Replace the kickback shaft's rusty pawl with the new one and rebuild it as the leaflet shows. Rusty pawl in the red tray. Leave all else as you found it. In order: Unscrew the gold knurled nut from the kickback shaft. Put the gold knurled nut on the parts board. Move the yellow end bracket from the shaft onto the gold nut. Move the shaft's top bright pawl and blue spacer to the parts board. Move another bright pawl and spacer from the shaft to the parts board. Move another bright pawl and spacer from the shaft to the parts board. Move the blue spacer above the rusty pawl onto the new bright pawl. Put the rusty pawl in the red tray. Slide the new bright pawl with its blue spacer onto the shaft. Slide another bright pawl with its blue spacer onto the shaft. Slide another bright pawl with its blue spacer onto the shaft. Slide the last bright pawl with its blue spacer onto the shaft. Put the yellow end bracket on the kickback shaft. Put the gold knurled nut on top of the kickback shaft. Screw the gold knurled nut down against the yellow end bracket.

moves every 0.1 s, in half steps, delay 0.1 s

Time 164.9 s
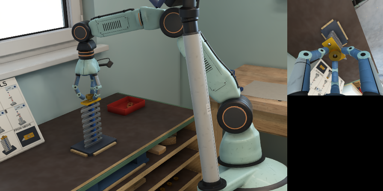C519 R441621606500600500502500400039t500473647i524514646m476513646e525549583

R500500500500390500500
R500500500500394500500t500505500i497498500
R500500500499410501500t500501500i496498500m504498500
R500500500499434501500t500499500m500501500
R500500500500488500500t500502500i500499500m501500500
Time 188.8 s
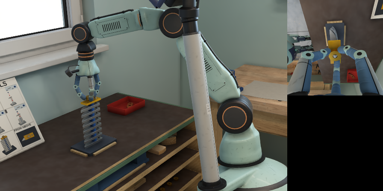C519 R441622606500600500467500594030t500478646i522505646m482517646e525550583

R500470500t500482500i516514500m482507500
R504458499t500476500i522518500m478508500
R510446494t500481500i517514500m482506500
R522438483t500490500i508508500m490503500
R533434474
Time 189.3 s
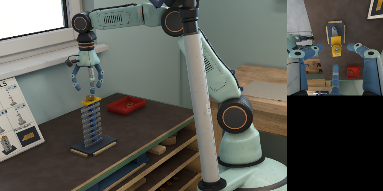C519 R444609604500600500467500595078t500453646i541523646m460524646e528547582

R541432468i500501501
R544434469
R536448474
R524468484
R509486492
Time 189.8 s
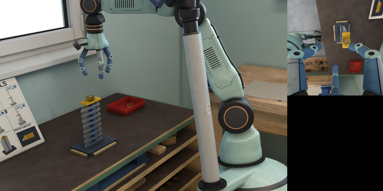C519 R453594597500600500467500595080t500452646i542524647m459524646e538542578

hold
hold
hold
hold
hold
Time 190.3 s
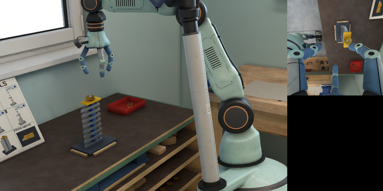C519 R453594597500600500467500595080t500452646i542524647m459524646e538542578

hold
hold
hold
hold
hold
